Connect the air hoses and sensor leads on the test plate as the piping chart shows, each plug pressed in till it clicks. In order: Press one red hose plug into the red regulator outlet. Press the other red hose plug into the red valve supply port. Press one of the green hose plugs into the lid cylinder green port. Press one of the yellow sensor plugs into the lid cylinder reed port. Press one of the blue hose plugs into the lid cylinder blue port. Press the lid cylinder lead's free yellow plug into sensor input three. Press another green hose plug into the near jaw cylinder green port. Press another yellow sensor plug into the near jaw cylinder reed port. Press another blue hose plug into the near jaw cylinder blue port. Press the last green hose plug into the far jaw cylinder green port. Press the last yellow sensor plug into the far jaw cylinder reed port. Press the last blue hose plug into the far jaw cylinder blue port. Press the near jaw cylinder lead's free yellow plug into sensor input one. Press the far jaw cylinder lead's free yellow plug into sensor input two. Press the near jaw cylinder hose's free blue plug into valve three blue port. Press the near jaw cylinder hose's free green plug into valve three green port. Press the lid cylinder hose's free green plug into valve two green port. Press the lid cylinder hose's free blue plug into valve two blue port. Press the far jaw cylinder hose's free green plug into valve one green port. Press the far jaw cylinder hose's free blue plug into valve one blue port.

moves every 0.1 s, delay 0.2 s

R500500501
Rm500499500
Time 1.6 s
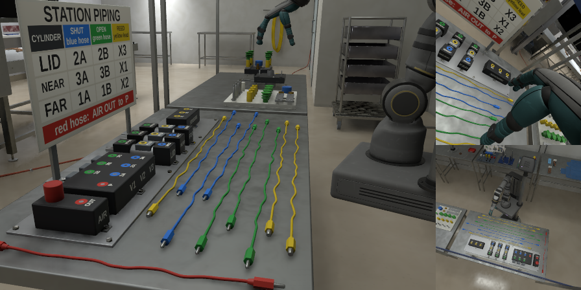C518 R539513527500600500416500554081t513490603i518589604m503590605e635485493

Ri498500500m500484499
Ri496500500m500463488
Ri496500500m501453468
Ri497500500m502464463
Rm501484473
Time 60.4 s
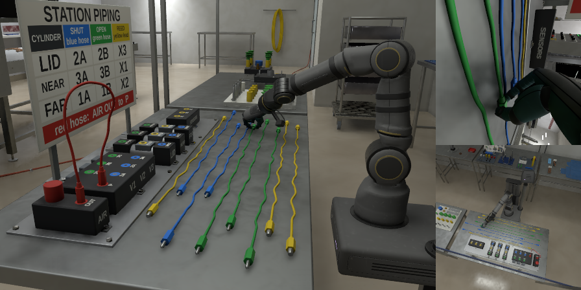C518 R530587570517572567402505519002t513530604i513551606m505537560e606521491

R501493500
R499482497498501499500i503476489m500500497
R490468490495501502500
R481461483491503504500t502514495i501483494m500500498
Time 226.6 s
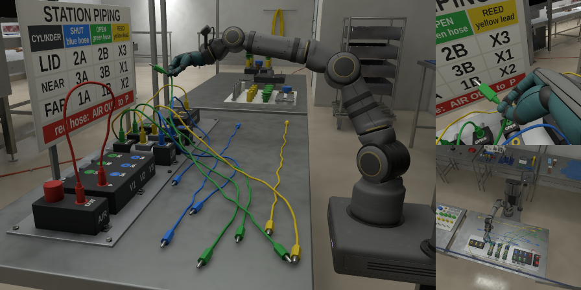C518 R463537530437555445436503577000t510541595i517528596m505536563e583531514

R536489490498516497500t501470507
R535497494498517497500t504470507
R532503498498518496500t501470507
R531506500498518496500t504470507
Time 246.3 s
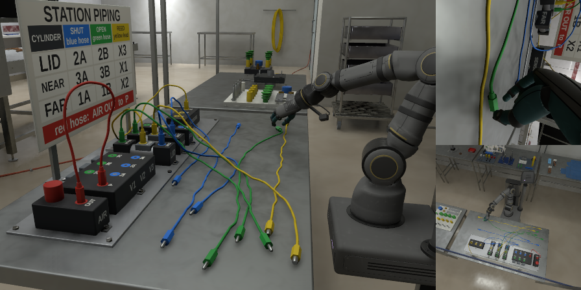C518 R550582564489571569402505479011t513523605i513555606m505536562e632526484

R499511501499501499500
R499514501
R499513501
R499508501
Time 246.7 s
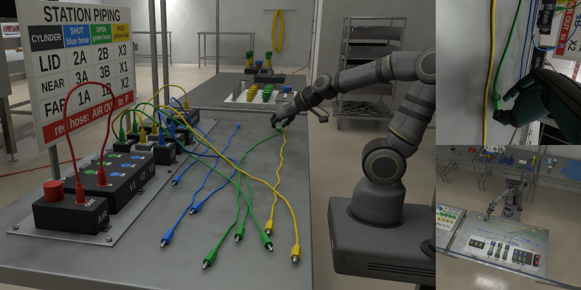C518 R551585565490572569402506480011t513523605i513555606m505536562e631526485

hold
hold
Rt500504500i501497500
Rt500506500i501495500
Rt500506500i501495500
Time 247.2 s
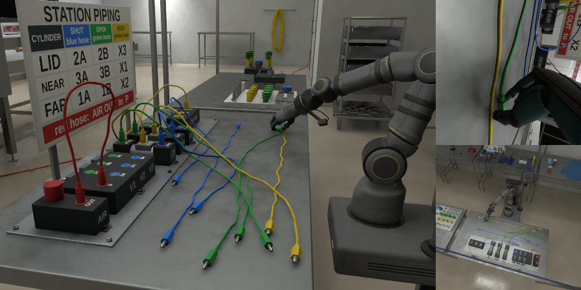C518 R550587565490572569402505480010t513523605i512555605m505536562e631525486

Rt500506500i501494500
Rt500506500i501493500
Rt500501499
Rt501509497i502488496m500500499
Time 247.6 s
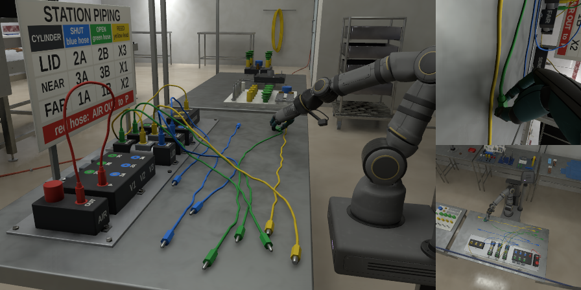C518 R550586564490572569402505480004t513528605i513554606m505536562e631525486

Rt502517493i504481492m500500497
Rt502523490i505474488
Ri505475488m500500497
R501503501i504474488m500500497
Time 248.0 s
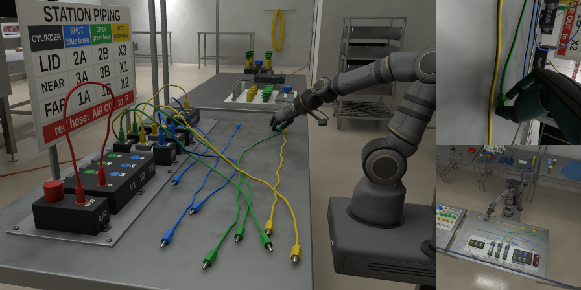C518 R550586564490571569402505480001t513531604i513552606m505537561e631525486

R501493500
R500480498498501500500m500500497
R497465494495503501500e494498482
R493458490490505503500t501514494i502480492m500500498e491498482
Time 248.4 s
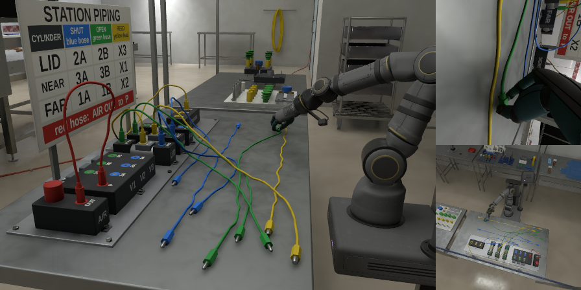C518 R550586564490572569402505480000t513532604i513552606m505537558e631525486

R489461488486507504500t501508497i501486495m500500498
R487468486482509506500t502511496i503484494m500500498
R486473486481510506500t502515495i503483494
R486475486480510506500t501511497i502488496m500501498
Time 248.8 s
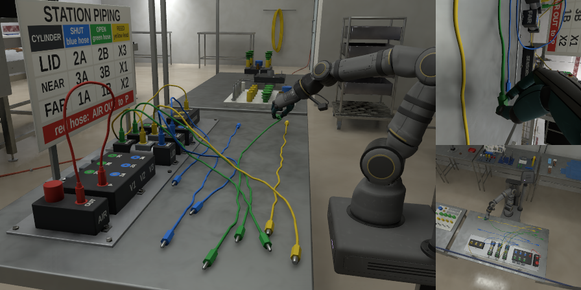C518 R549574561491578562401501485001t513531604i513551606m505537555e629525480

R485475486480509506500
R486475487480509507500
R486476486480510507500t501512496
R486476487481510507500
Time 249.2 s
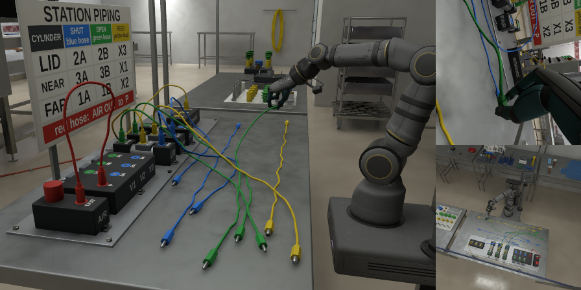C518 R545566556492589546400493496002t513530605i513551606m505537553e625524479

R486476486481510506500
R486476487481509506500t501513496i502487496
R486476486480510506500t501512496i502488496
R486477487480510507500t501513496i502487496
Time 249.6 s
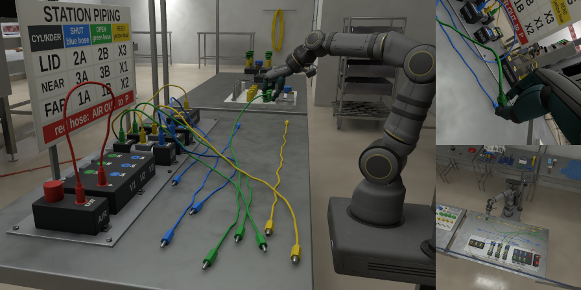C518 R540557550488596525402485511002t513530605i513551606m505538552e622523480

R484477487480510507500t501511496i502488496
R482478487480509507500t501514495i502485495
R476480487481509506500t501516494i503483493
R470482488481509506500t502518493i504481492
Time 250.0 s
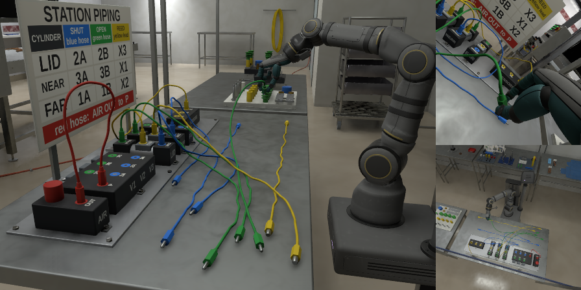C518 R534548544482598500406483528002t513530605i513551606m505538552e619522482

R461484489482509506500t502520492i504479491
R453487489482509506500t502522491i502477490
R448490491484508505500t504523490i499476489
R446493492486507505500t506523490i502477489
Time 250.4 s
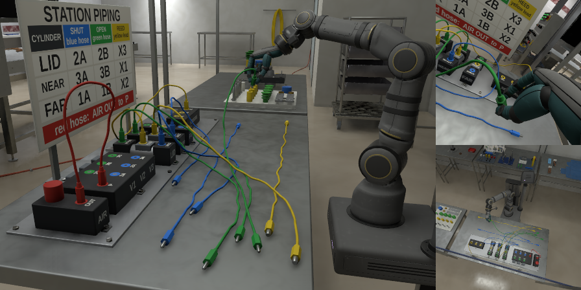C518 R524541539474594480411485543001t512531604i518550606m505538552e613521485

R445495495489506505500t507523490
R445497495490505504500
R445499496491505504500
R446499496491505504500
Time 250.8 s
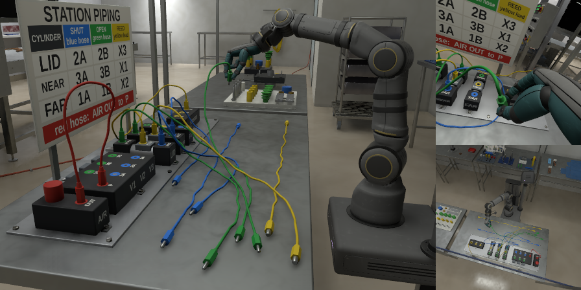C518 R506538535467588466416489553001t512530604i515550606m505538552e603521492

R446499496491505504500
R446499496491505504500
R446500496491505504500
R446500497491505504500
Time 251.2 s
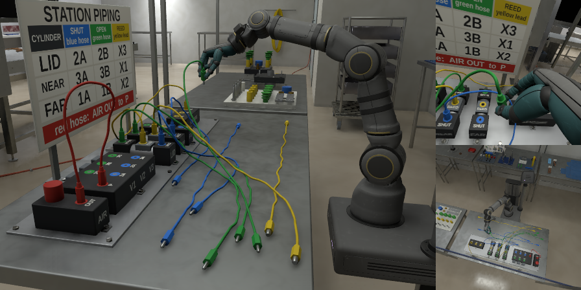C518 R486537533461582458420492559001t514530605i515550606m505538552e590524498

R448504498491504503500
R451509500492504503500
R458516502493504503500
R464520504495503503500
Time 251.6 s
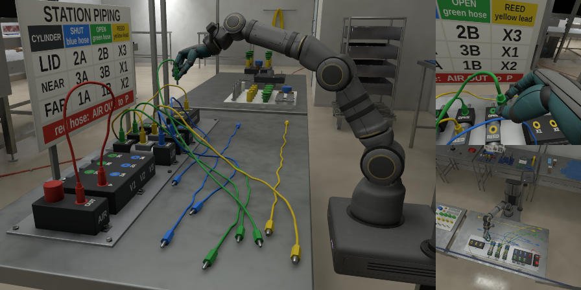C518 R470537532457577453423495563001t514530605i515550606m505538552e574533504

R469522505496503503500
R473523505496502502500t504521491i502480491e472546514
R478525504496502502500t504518493i501483493e482528508
R482529504t504512496i500489496
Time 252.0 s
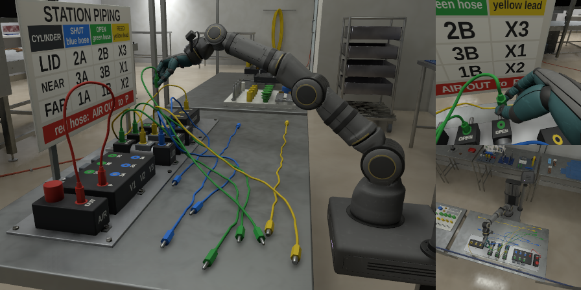C518 R454543532453571448426499567001t514530605i515550606m505538552e560546509

R487531503t503512496
R491532503t501512496i502490497
R495530502
R498527501t500514495i502487495
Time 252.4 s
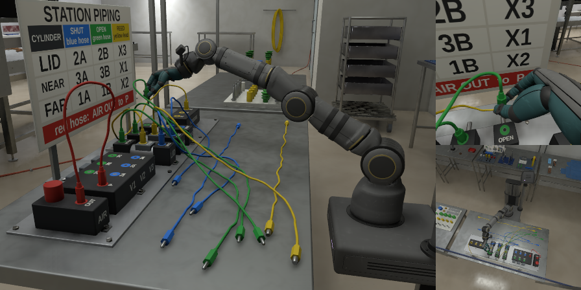C518 R447552533451569447427500568002t516530605i513550606m505538552e556553511

R499520500t500516494i502484494
Rt500514495i502486495
Rt500511496i502489496
hold
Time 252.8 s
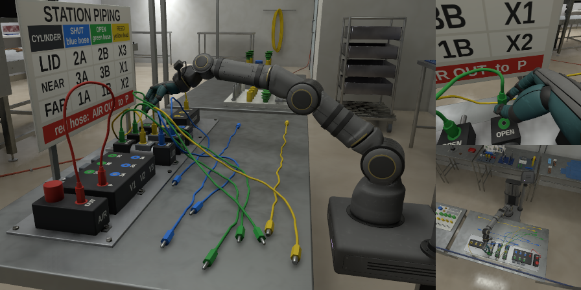C518 R445563533451569447427500568002t516530605i513551606m505538552e559548510

hold
hold
hold
hold
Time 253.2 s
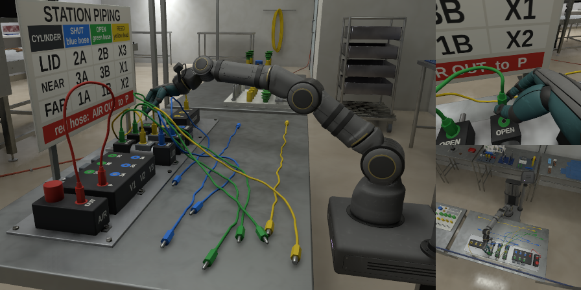C518 R445564533450569447427500568002t516530605i513551606m505538552e559548510

Rt499512496
hold
hold
R500503501
R500508502
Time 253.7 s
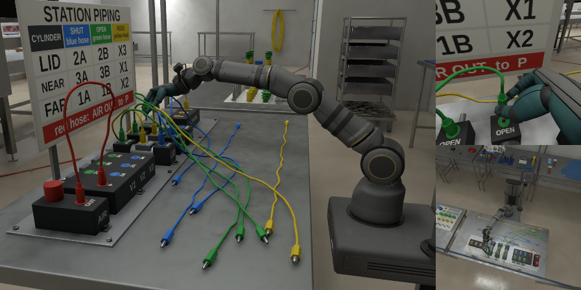C518 R445564533450569447427500568002t515530604i513551606m505538552e559548510

R501510502
R501509501
R501507501
R500507500
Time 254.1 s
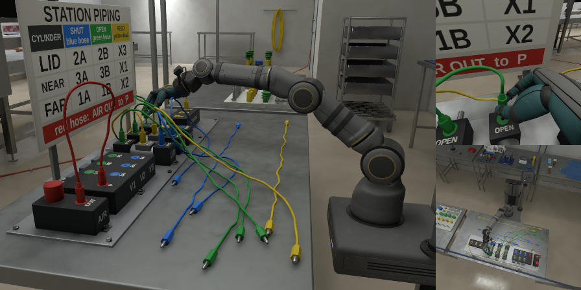C518 R445566534451569447427500568002t514530604i513551606m505538552e559548510

R500505501
hold
hold
Rt499514495i502486495
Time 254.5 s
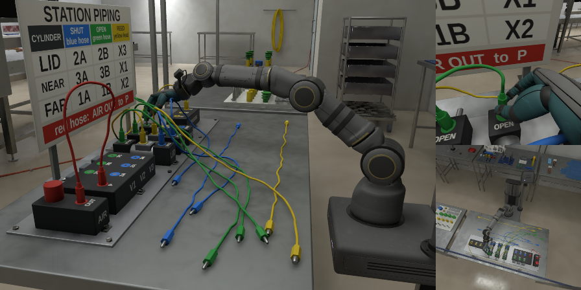C518 R445568534450569447427500568002t515530604i513551606m505538552e560547510

Rt499516494i503483494
Rt500520492i504479492
R499501500t501528487i505472486
R500501500501500500500t502531484i507469483
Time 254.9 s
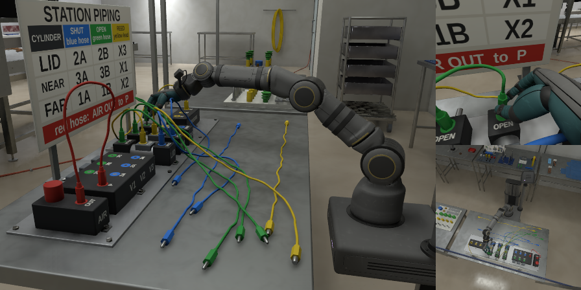C518 R445568534450569447427500568001t515530604i513551606m505538552e560547510

R500502499502500500500
R500502499503500501500
R500502499503500501500t501530484
R500502499503500501500
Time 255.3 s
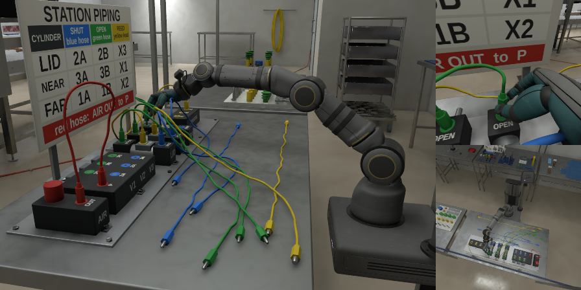C518 R445569534450569448427499568000t515531604i513550606m505538552e560547510

hold
R499502499503500500500
R499502499503500500500
R500503499503500500500
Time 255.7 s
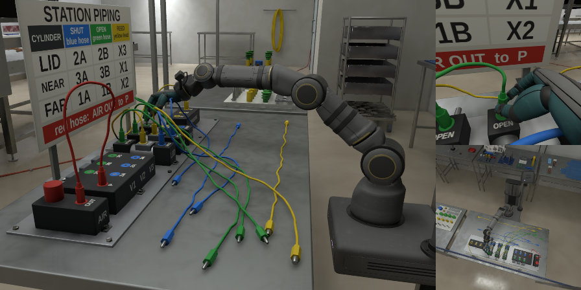C518 R445569534449570450427496568000t515531604i513550606m505538552e561545509

R500504499502500500500
R500506499502500500500
R499510499
R499514499
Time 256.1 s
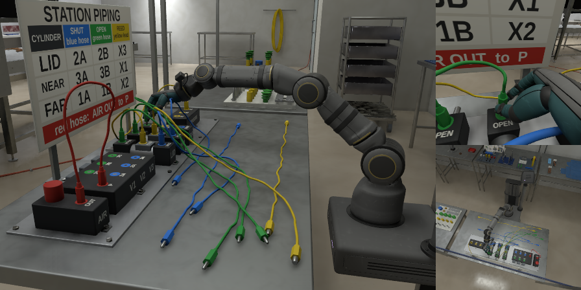C518 R446569533449571452427493568000t515531604i513550606m505538552e562544508

R499515499
R500518499
R499517498t499529485i507468482
R499516498t500529484i507469482
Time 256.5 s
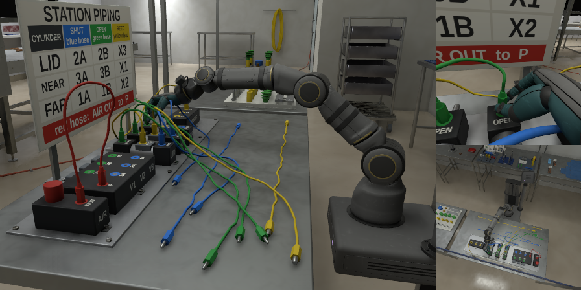C518 R446571533448571453427492568000t517532604i513551606m505538552e562543508

R499512498
hold
hold
hold
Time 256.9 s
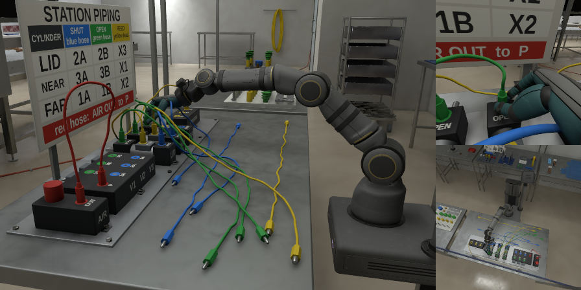C518 R446572533448571454427491568000t518533604i513551606m505538552e563543508

R499505499
R500499500
R500497500
R500496500
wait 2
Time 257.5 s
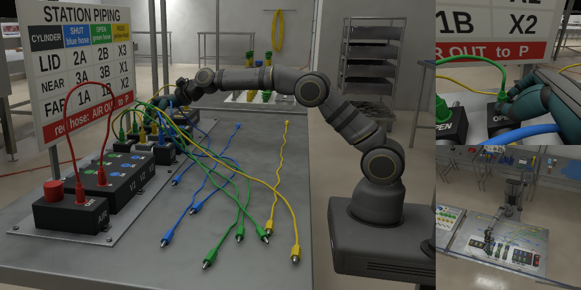C518 R446572533448572453427492568000t518533604i513551606m505538552e563543508

Rt500526487i506471485
Rt501529485i507468483
hold
Rt501523489i505475488
R500499501t500508497i501491497
R499499502t500499500i500501500
R500498503t500499500i500501500
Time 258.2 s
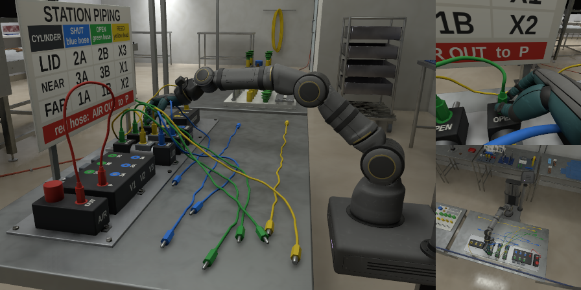C518 R446572533449572453427493568000t517532604i513551606m505538552e562543508

R501496505t500499500i500502500
R506488508t501499499i500503500
R511478511t500495499i500505499m500500501
R516462512t498494499i500503499m500500502
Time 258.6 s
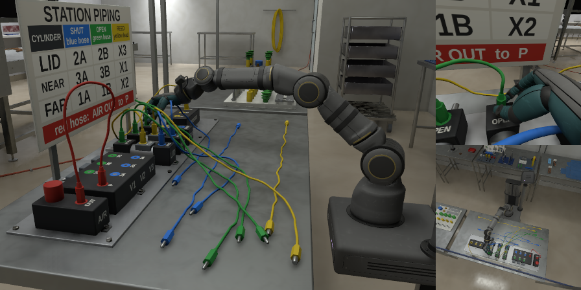C518 R446571534449572453427493568005t517528605i513553606m505538552e562544508

R519451511t497495500i500501500m500500505
R525446510503499498500t497498500m500500505
R532449512506498496500
R540465515512496493500m500498504
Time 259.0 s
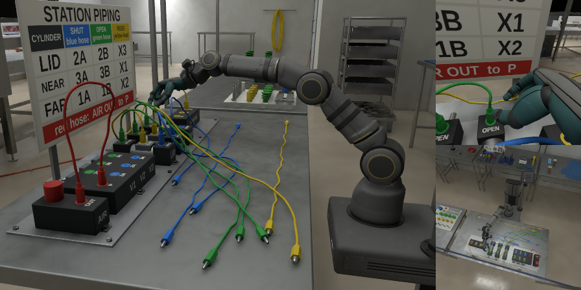C518 R451558538449572453427493568012t515522604i513557605m505537556e564542509

R546483518516495491500m500499504
R549499519518494489500t499500501m500499503
R549505519519494488500m500500502
R548508518519494487500
